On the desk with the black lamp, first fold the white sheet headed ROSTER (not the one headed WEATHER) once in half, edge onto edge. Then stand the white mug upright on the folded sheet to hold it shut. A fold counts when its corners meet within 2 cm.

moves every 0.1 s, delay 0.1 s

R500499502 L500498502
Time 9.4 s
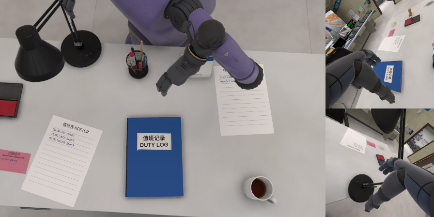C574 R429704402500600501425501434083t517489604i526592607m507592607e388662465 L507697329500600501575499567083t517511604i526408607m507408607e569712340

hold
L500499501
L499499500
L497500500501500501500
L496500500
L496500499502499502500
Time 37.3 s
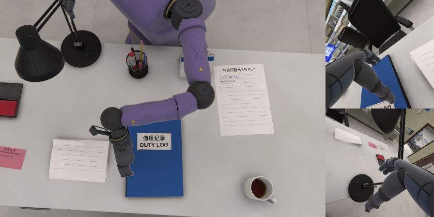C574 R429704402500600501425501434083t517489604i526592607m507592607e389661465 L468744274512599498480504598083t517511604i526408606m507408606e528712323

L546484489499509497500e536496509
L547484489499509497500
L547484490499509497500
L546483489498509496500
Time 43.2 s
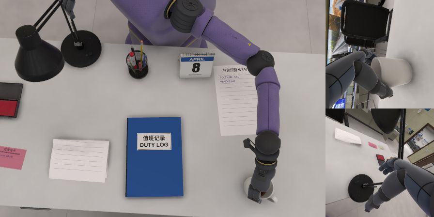C574 R429704401500600501425501434083t517489604i526592607m507592607e388662465 L582749252546585475547500588078t517502606i526409605m507409605e583721355

Lt500486501i500514502m500509502
Lt500475500i500521502m500512502
Lt501470499i500522501m500512502
hold
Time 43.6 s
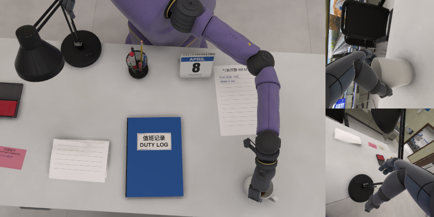C574 R429704402500600501425501434083t517489604i526592607m507592607e388662465 L582748252546585475547500588072t517500606i526412606m507412606e583721355

L500499501500501499500i500522500m500512501
hold
L500499501500500500500
hold
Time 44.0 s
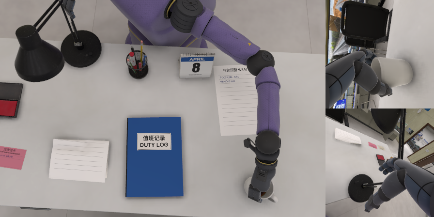C574 R429704402500600501425501434083t517489604i526592607m507592607e388662465 L582748252546585475548500588072t517499606i526412606m507412606e583721355

L500494501
L500484501
L496474502
L489470504500501500500
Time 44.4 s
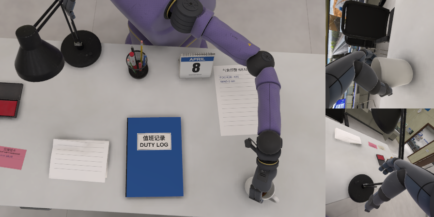C574 R429704401500600501425501434083t517489604i526592607m507592607e388662465 L582745252546585475547500588072t517499606i526412606m507412606e583721354

L478472506500503500500e495501493
L466479509500504500500e497500497
L456486510499505500500e498499497
L452492512500505500500
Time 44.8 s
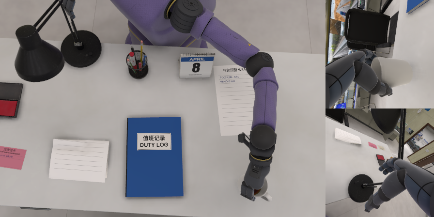C574 R429704401500600501425501434083t517489604i526592607m507592607e388662465 L570736254545585473552500586072t517499606i526412606m507412606e582720353

L450494512500505500500
L450495512500506500500
L450495512500506501500
L450495512500505501500
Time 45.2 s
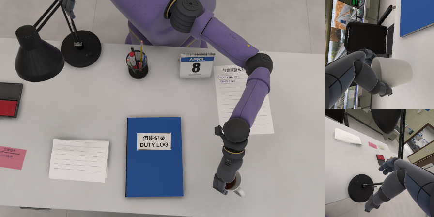C574 R429704401500600501425501434083t517489604i526592607m507592607e388662465 L552735258543585470558500582072t517499606i526412606m507412606e581719352

L450495512500506501500
L450495512500506500500
L450494512500506500500
L450494512500506501500
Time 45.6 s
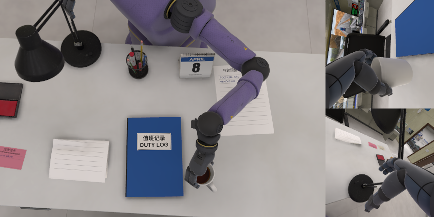C574 R429704401500600501425501434083t517489604i526592607m507592607e388662465 L527733264540585466565500576072t517499606i526412606m507412606e576717347

L450495513500505501500
L451495513500505500500
L450495512500506500500
L450495512500506501500
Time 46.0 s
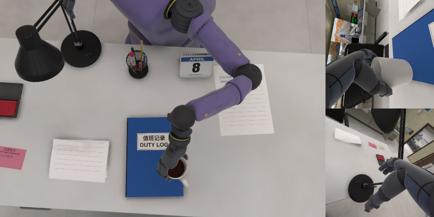C574 R429704401500600501425501434083t517489604i526592607m507592607e388662465 L506732269537585463571500571072t517499606i526412606m507412606e569715340

L451495512500506501500e472492481
L451495512500506500500e470491482
L450494512499506500500e468489483
L449496511500505500500
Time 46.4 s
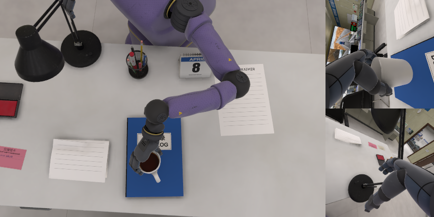C574 R429704402500600501425501434083t517489604i526592607m507592607e388661465 L484731273534585460577500564072t517499606i526412606m507412606e557712332

L451496510500505501500
L451497510500506501500
L450496509500506500500
L450497509500506500500
